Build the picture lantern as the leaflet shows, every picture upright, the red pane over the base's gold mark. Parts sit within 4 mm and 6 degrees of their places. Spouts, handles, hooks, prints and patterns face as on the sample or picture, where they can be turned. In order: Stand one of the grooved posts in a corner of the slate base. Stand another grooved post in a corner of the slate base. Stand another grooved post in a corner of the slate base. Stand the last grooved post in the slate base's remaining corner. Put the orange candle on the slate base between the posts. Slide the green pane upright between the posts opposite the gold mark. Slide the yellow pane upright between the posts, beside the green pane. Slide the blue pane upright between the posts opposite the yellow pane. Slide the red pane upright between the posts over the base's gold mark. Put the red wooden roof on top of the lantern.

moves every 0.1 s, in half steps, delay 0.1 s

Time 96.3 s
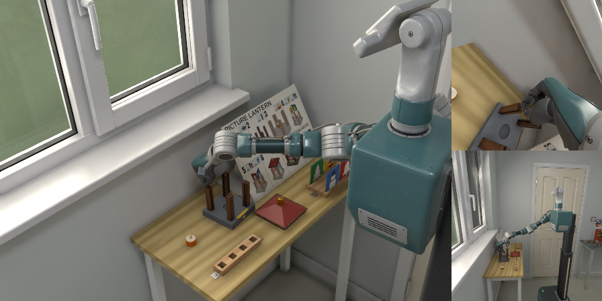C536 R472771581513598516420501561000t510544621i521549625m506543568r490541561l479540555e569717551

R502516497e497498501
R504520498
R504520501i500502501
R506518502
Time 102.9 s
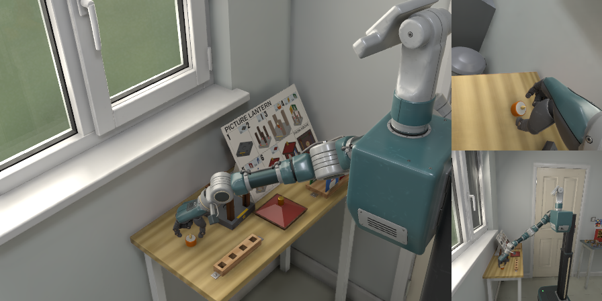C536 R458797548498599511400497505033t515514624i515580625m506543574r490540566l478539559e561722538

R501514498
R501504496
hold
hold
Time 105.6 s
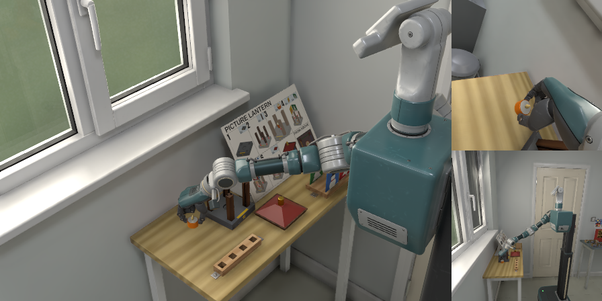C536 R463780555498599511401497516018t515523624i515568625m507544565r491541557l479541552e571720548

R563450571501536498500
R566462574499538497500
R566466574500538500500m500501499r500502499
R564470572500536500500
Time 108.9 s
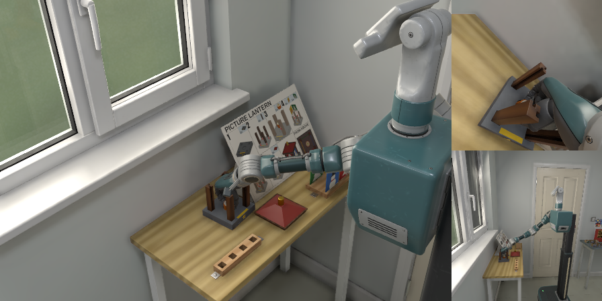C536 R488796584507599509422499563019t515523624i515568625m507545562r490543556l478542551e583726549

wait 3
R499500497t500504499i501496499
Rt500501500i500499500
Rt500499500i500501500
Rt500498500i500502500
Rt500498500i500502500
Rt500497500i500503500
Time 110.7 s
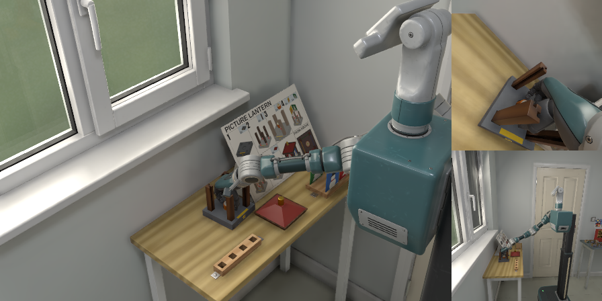C536 R488797584507599509422499563028t515517624i515576625m507543574r490541563l478540557e583726549

R501470498r500500502
R499452497r500500502
R499440497l500499501
R501434496
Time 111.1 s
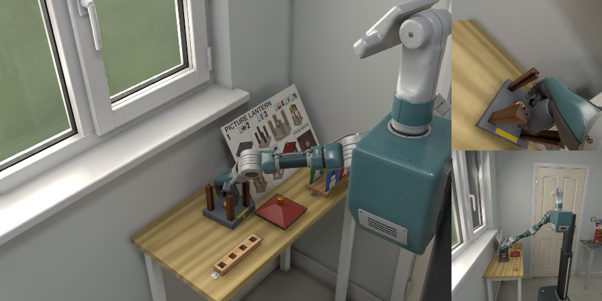C536 R488790584506599509422499563028t515517624i515576625m507543574r490540565l479540559e585725551

R502434497e509478523
R501434498
R499434497
R506434499
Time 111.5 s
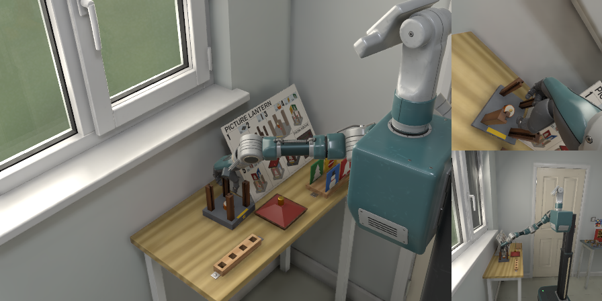C536 R488776584506599509422499563028t515517624i515576625m507543574r490540566l478539560e587721555

R519438503
R529452510
R534476511
R528494509
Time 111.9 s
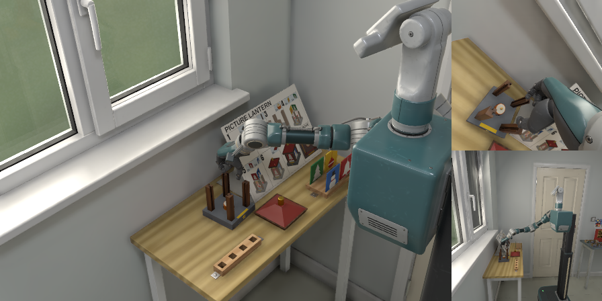C536 R493765586506599509422499563028t515517624i515576625m507543574r490540566l479539560e593717559

hold
hold
hold
hold
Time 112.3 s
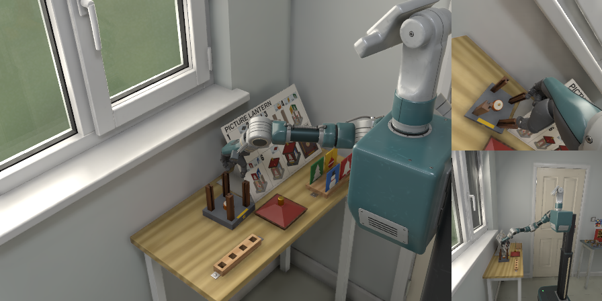C536 R495765587507599509422499563028t515517624i515576625m507543574r490540566l479539560e594717560

hold
Rt500497501i501505501m499500504
Rt500488501i503513502m499505522
Rt500479500i505523500m498528543
Rt500476498i506522498m499552544
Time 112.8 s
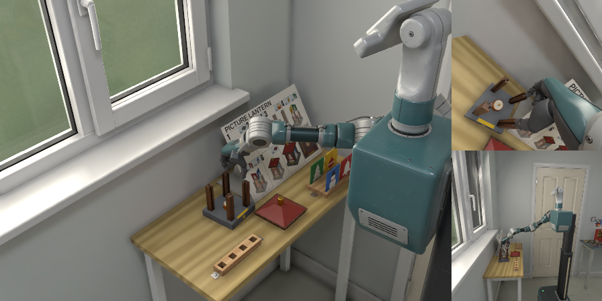C536 R495765587507599509422499563040t515510625i517585627m507544588r490540566l478539560e594717560

Rt500482497i506514498m500551528
Ri504508498m503536508
Rm502519501
Rt500498500
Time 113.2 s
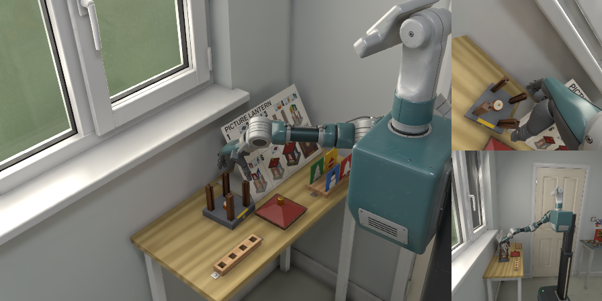C536 R495765587507599509422499563096t515489623i523605624m506602625r490540566l478539560e594717560

hold
R506498499t500510502i500492502m500495500
R521500505503502499500t500517502i500487502m500489500
R543504515i500485501m500489500
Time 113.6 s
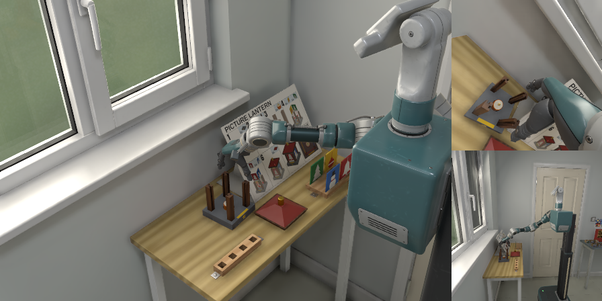C536 R496765587507599510422499563089t515496625i524599626m506601626r490540566l479539560e596717560

R567508526507502497500t500510500i500489500m500489500
R584510533508500496500t500509500i500491500m500488500
R592510536509502497500t500511500i500489500m500488500e582480514
R595510538509502497500t500511500i500489500m500488500
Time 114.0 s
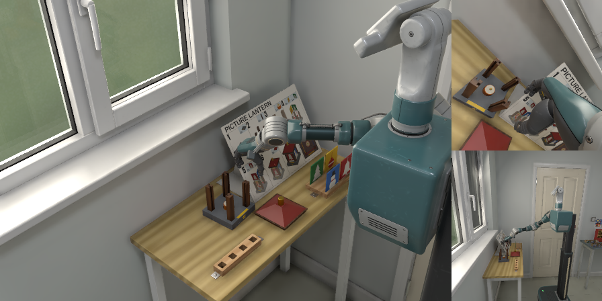C536 R510767593509599514423498564064t515508625i523586626m506588626r490540566l479539560e606716561

R596512536508502496500t500509500i500490500m500488500
R596512536508502496500t500509500i500488500m500488500
R596512536508502496500t500509500i500488500m500487500
R595510538509502494500t500510500i500493500m500494500
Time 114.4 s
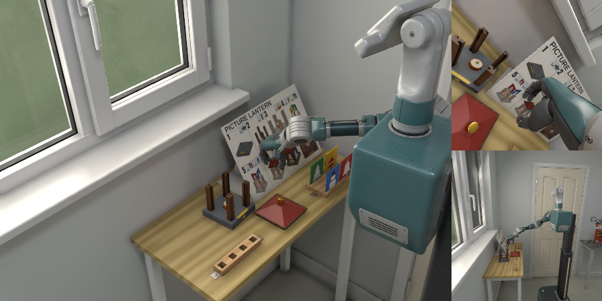C536 R530770602511597520424496565038t515520625i524572626m506573626r490540566l479539560e623711563

R595510538509502494500t500504500i500496500m500494500
R595512538509500497500t500502499i500498499m500499499
R595512538509500497500t501504499i500496499m500496499l500500499
R592512536508502496500t500502500i500499500m500499500l501500500
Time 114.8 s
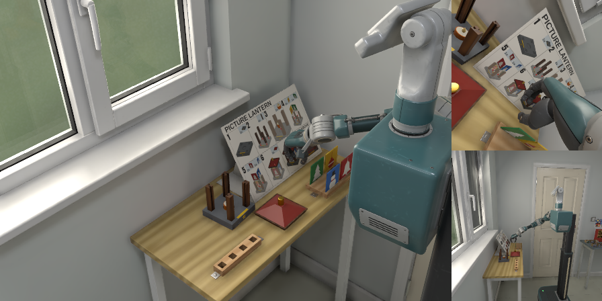C536 R553773612515595526424494565024t515527624i523565625m506566625r490540566l478539559e641701562

R581520530508502496500e536466497
R561528524507502497500e521480497
R534532511
R512532503
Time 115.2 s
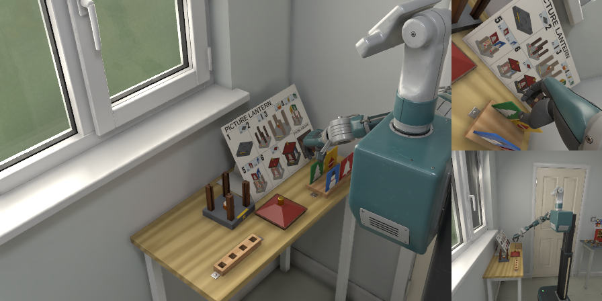C536 R566778618517594530425493566023t515528625i524565626m506566625r490540566l479539559e647696562

R502530497
R499524497
R499514497
hold
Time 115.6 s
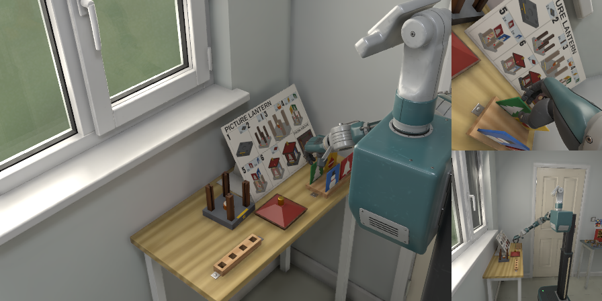C536 R567784618517594530425493566023t515528625i524565626m506566625r490540566l479539559e645700561

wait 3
R499498497501500498500t500504500i500496500m500496500
R501498498t500506500i500494500m500495500
Rt500506500i500494500m500494500
Rt500506500i500494500m500494500
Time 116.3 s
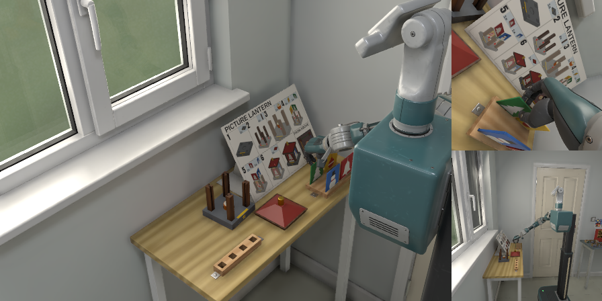C536 R567784618518594530425493566017t515531625i524562626m506563626r490540566l479539559e645700561

Rt500506500i500494500m500494500
Rt500506500i500494500m500494500
Rt500506500i500493500m500494500
Rt500503499i500497499m500499499
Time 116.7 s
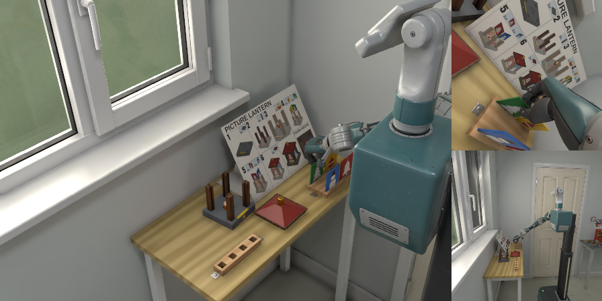C536 R567784618518594530425493566003t515538625i524555626m506556626r490540566l479539559e645700561

Rt501508497i499496498m500497498r500500499l500500499
Rt502515494i498494497m499495497r500500497l500500498
Rt502518492i498491496m499493496l500500497
Rt502517493i498491496r500500497
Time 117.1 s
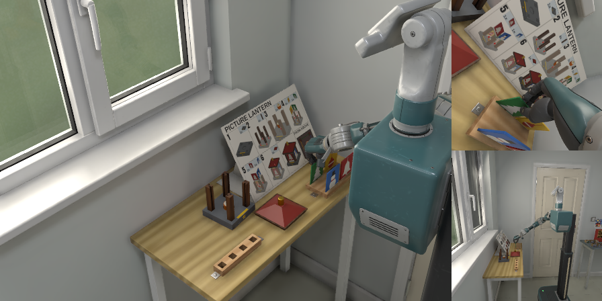C536 R567784618518594530425493566000t515539624i524554626m506554625r490540565l479539559e645700561

Ri498490496m500492496r500500497l501501497
Rr500500497
R499494497r500500497l501501498
R499478497r500500497l500500498
